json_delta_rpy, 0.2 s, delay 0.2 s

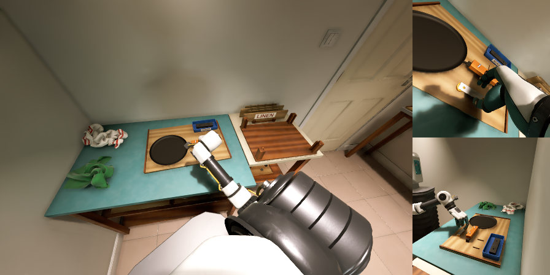R 444 -339 862, 0 0 -100, 90 -43 0, 33, tips 15 23 124, 24 71 126, 7 71 125, -10 40 66, -22 39 60. Base. Head -38 47. Camera 60 -53 1493, 53 -42 -74, -62 -79 1

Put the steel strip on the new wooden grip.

{"arm": {"position": {"x": 0.1, "y": 0.6, "z": -0.9}}}
